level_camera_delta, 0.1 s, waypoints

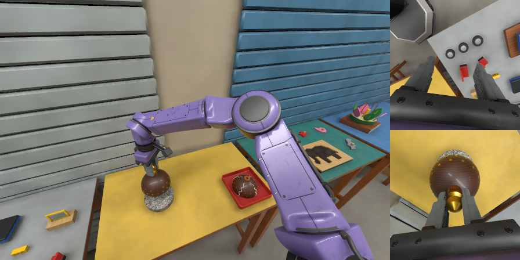R -168 475 395, 0 100 0, -27 0 -96, 27. L -446 428 -22, 0 100 0, -96 0 28, 70. Base. Head -29 36. Camera 1483, 0 58 81, 100 0 0

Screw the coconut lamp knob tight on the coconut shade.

R500500500500499500513 L500500500500499500501 B501500500 E504500
